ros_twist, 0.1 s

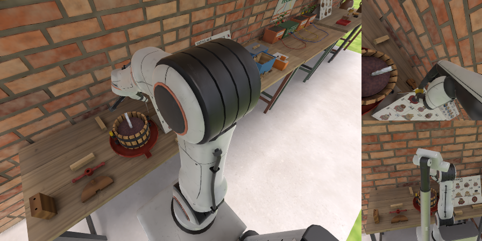R 599 -112 310, 3 -47 -88, 100 -1 4, 0, tips 22 52 176, 23 84 178, 9 64 89, -15 60 80, -31 60 72. Base. Camera 1 109 862, 50 -39 -77, -62 -79 0

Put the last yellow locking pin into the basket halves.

twist: {linear: {x: 0.000, y: 0.008, z: -0.017}, angular: {x: 0.00, y: 0.00, z: 0.00}}
gripper: {position: 0.000}
thumb: {thumb_x: 0.000, thumb_y: 0.000, thumb_z: 0.000}
index: {index_x: 0.000, index_y: 0.000, index_z: 0.000}
middle: {middle_x: 0.000, middle_y: 0.000, middle_z: 0.000}
ring: {ring_x: 0.000, ring_y: 0.000, ring_z: 0.000}
little: {little_x: 0.000, little_y: 0.000, little_z: 0.000}
cmd_vel: {linear: {x: 0.000, y: 0.000}, angular: {z: 0.00}}
